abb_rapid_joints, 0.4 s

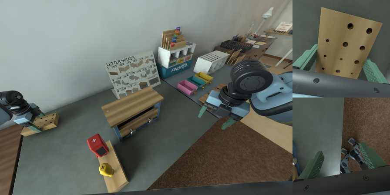R joints 87 59 -49 126 88 -112 103, 399 -288 975, -1 -1 -100, -66 -75 1, 80. L joints 87 59 -65 50 -101 81 -79, 531 607 804, 0 0 -100, 93 36 0, 90. Torso joints 416. Base. Head -3 45. Camera 191 -4 1326, 71 -4 -70, -5 -100 0
T_ROB_R: MoveAbsJ [87.0,58.9,-48.8,126.4,87.7,-111.9,103.4], vmax, fine, tool0;
T_ROB_R: g_MoveTo 79.8;
T_ROB_L: MoveAbsJ [87.4,58.6,-65.1,50.2,-101.2,81.3,-79.5], vmax, fine, tool0;
T_ROB_L: g_MoveTo 89.7;
Set_torso [415.7];
Set_base [0.0,0.0,0.0];
Set_head [-3.0,44.6];

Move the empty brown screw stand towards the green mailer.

T_ROB_R: MoveAbsJ [87.0,58.7,-48.9,126.2,87.6,-111.9,103.4], vmax, fine, tool0;
T_ROB_L: MoveAbsJ [85.4,56.0,-65.5,45.8,-101.4,77.9,-81.2], vmax, fine, tool0;
T_ROB_L: g_MoveTo 79.7;
Set_base [-0.1,0.0,0.0];
